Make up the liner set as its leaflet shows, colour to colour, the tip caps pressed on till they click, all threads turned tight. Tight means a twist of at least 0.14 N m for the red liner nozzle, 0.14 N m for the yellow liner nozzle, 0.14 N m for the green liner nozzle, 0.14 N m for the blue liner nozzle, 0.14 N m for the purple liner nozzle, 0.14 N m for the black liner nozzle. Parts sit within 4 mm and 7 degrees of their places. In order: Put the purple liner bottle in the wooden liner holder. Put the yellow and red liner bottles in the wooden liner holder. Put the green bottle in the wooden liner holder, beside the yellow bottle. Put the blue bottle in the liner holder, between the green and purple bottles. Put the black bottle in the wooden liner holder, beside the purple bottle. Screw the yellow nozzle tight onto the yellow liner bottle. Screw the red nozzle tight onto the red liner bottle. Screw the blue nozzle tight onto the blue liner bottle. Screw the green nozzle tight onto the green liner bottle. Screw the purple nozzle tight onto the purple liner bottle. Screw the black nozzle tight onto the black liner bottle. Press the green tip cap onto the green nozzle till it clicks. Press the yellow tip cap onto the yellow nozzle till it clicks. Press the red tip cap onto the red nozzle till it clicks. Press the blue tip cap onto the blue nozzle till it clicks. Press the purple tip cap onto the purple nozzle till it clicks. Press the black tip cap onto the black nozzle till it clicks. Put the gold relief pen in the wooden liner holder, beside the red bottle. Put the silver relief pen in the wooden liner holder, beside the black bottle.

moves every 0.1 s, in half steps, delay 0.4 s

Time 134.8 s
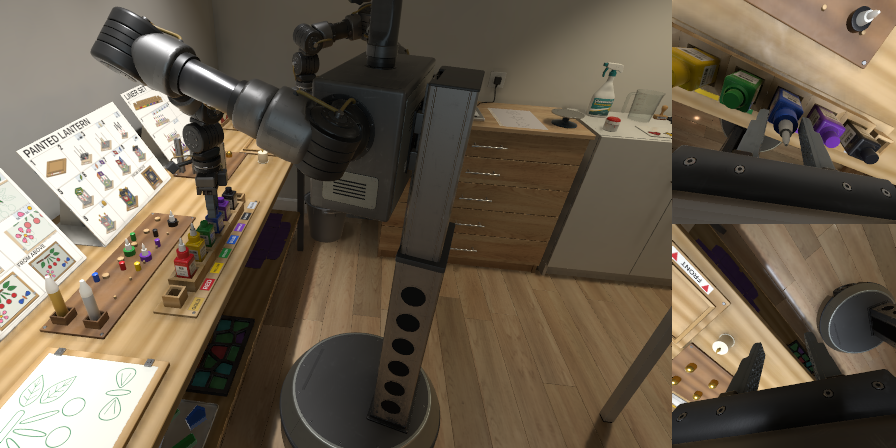C532 R481625611500600500586500448050e536538629 L426644487500600500490500599038e413533442

L426474469500400500500e491494447
L394522456500404500500e479530448
L379548450500406500500e470560449
L379554450500408500500e469576451
L380556448500408500500e473580459
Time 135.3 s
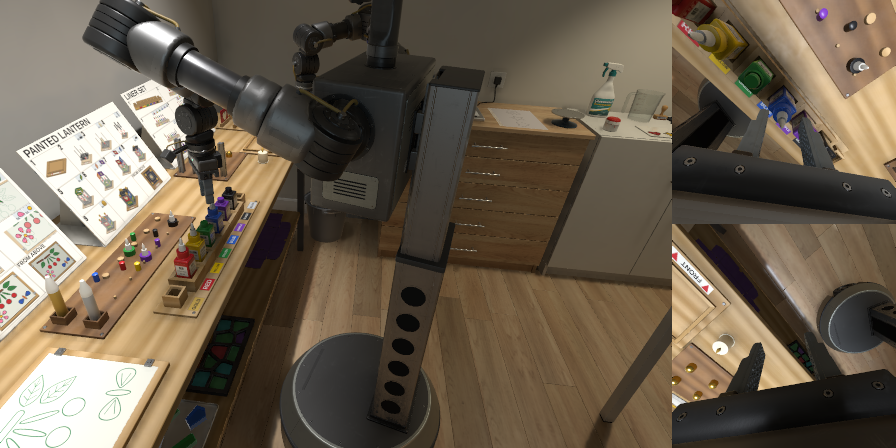C532 R481625611500600500586500448050e536538629 L420631485500600500434499576040e414527432

L384556449500410500500e481568474
L398548456499422502500e488556489
L418538466500438503500
L454522482500464503500
hold
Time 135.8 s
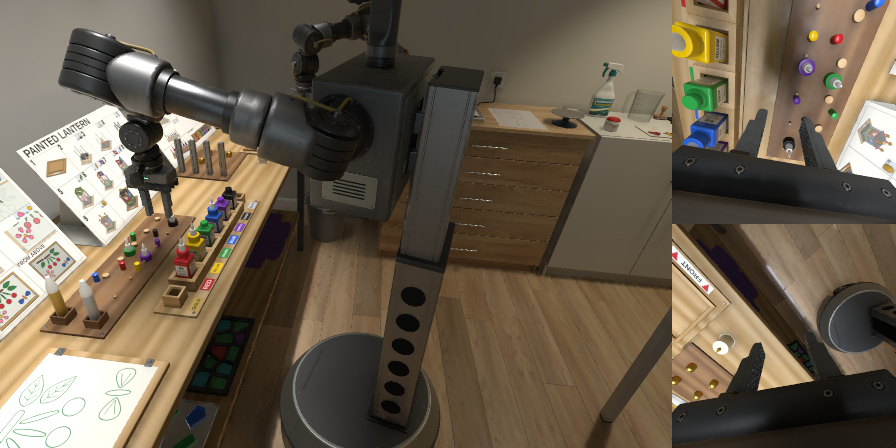C532 R481625611500600500586500448050e536538629 L389643472501600500400501499041e407544421

L499500502
hold
L500502500
L500516500
L500532500
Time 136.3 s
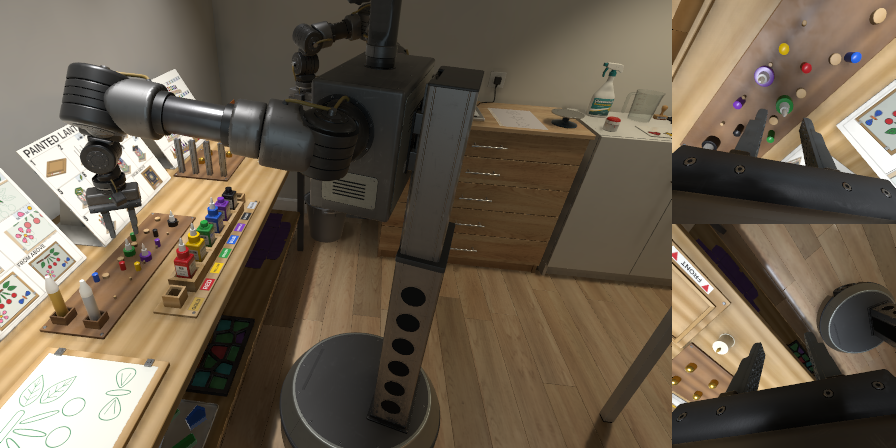C532 R480625611500600500586500448050e536538629 L375650466501600500408501461041e406551420

L500548500
L500556500
L500552500e498548503
L500540500500500500474e497542500
L498522499
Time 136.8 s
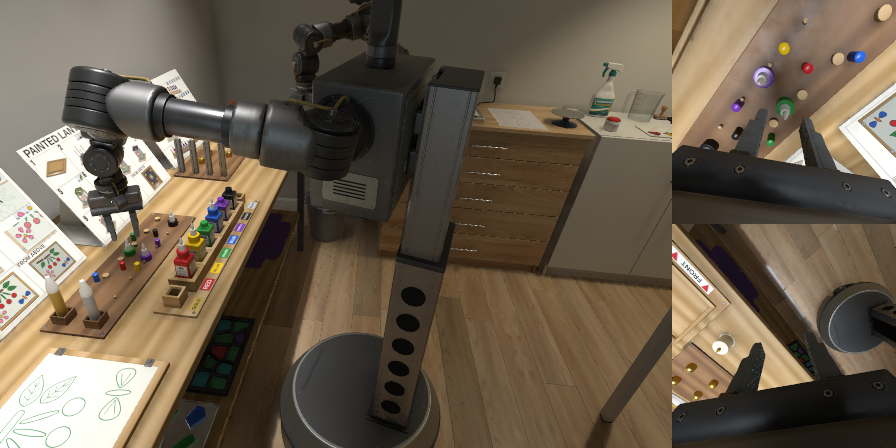C532 R481625611500600500586500448050e536538629 L375654466500600500408500462041e405555422

L500506500
hold
L500494500
L500476500500496500500
L504454501500488500500
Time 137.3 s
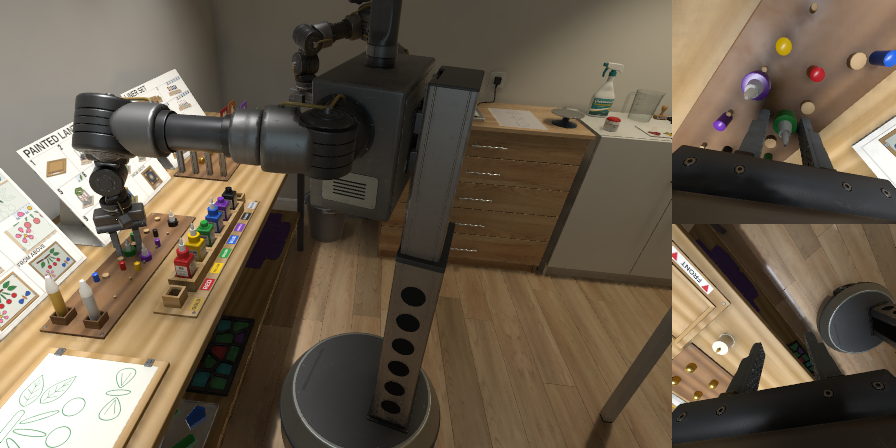C532 R481625611500600500586500448050e536538629 L374665466500600500408500462028e405563423

L519444501500452500500
L536444504500414500500
L546454504500394500500
L551464505500388500500e500494476
L553474506498388499500e501486488
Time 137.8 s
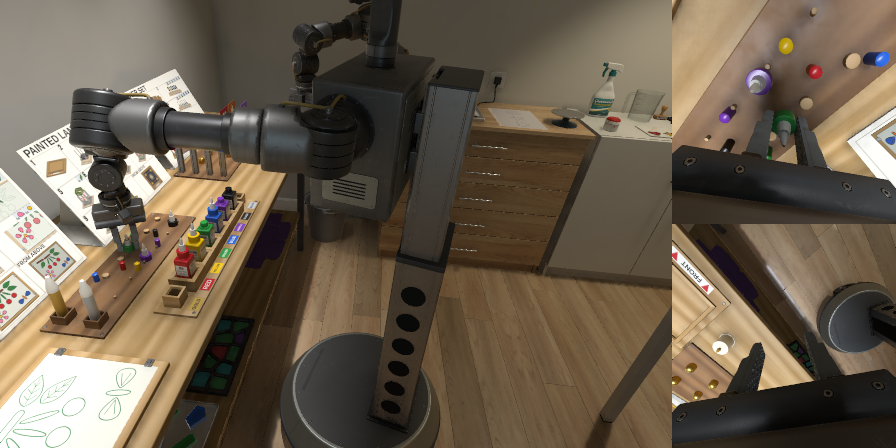C532 R481625611500600500586500448050e536538629 L375658466500600500411500455027e405558420

L554480507501388498500e503472492
L558482505501388498500e504474495
L560478506501388498500e504474495
L560480506500388497500e502484501
L557480506500386497500e504474505
